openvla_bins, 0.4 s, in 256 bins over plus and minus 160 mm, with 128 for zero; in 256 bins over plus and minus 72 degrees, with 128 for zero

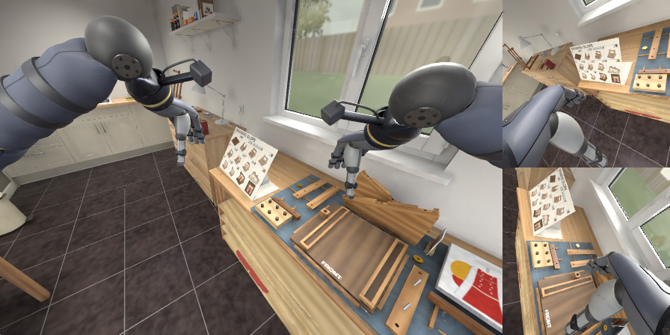R 213 22 399, 0 85 53, 12 -53 84, 96, tips 15 -12 123, 21 106 124, 4 106 125, -13 107 122, -28 104 102. L -149 -47 418, 0 85 53, -12 53 -84, 96, tips 15 12 123, 21 -106 124, 4 -106 125, -13 -107 122, -28 -104 102. Base. Head 7 32. Camera 1407, 0 -85 -53

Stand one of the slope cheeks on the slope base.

128 128 128 128 128 128 255 128 128 128 128 128 128 128 128 128 128 128 128 128 128 128 128 128 128 128 128 128 255 128 128 128 128 128 128 128 128 128 128 128 128 128 128 128 212 128 128 128 128
